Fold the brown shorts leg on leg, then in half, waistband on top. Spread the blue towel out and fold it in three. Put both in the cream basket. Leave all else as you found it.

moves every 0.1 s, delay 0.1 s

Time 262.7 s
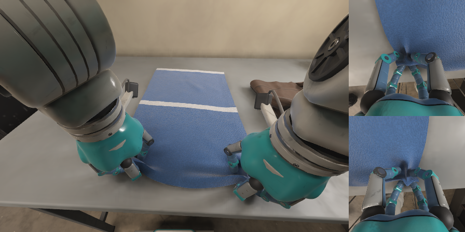C543 R529562272502599512561509421027t500475623i516500623m500515623r487500623e556449297 L476561280502599513579491560020t500521623i517500623m500487624r487500623e414477297 E500543

Ri495500500m500496500r504500500 Lm500501499r507500499
Ri494500500m500494500r506500500 Li493500499r504500499
Ri497500499r506500499 Li492500499r502500499
Ri497500499m500498499r503500499
Rt500511496i482500490m500484491r516500490 Lt500491496i485500491m500515492r516500491
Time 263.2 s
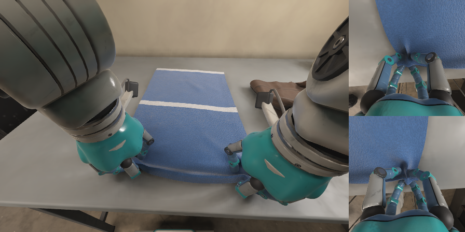C543 R529561272502599513561509421024t500475623i515500625m500513624r489500625e556449297 L476561280501599513580491560021t500521623i513500624m500487624r489500624e414477297 E500543

Rt500520490i470500480m500472480r528500479 Lt500482491i473500481m500527482r528500481
Rt500525486i463500471m500465471r535500470 Lt500475485i466500470m500535472r536500470
Rt500517490 Lt500479487i467500472
hold
R500501499 L499501499r533500472
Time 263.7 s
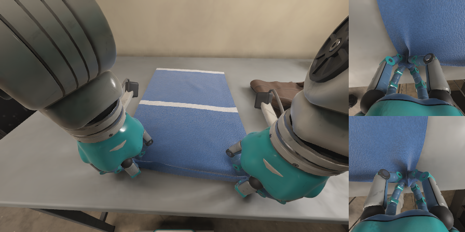C543 R529562272502599513561509421009t500488618i511500623m500511623r491500623e556449296 L476561281501599514580491560010t500513620i510500623m500490622r492500622e415477297 E500543

R500498499e497498499 L499498499
R500495499e497495498 L498494500
R501493499e501492499 L498492500
R501491499500500501500e502492498 L499491499500500501500
R500491499e502492498 L499491500
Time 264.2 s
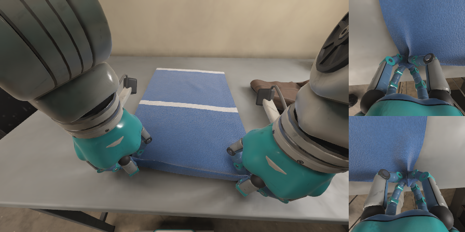C543 R529560272501599513561509421009t500488618i511500623m500511623r491500623e555447296 L476559280501599513580491560010t500513619i510500623m500490622r492500623e414476297 E500543

R500490499 L499490500
R500486499 L498486499500499500500
R501482500500499500500 L499482498501499500500e499485501
R501481500 L499481497501499501500
R501481501501499499500 L499481497
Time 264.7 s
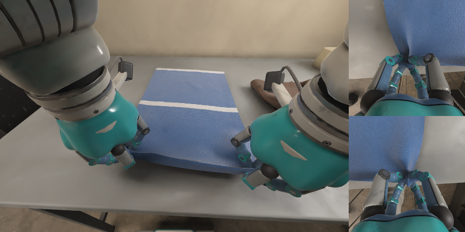C543 R529553272500599513561510422009t500488618i511500623m500511623r491500623e556440294 L476552280501599514579491560010t500513619i510500623m500490622r492500623e414471297 E500543

R501480500501499499500e499477491 L499480498501498500500
R501480500e500477490 L499480498
R501480500501499500500e501478489 L499481498
R501481500500498500500e502478488 L499481498500499500500
R501481501e502478487 L499480498501498500500
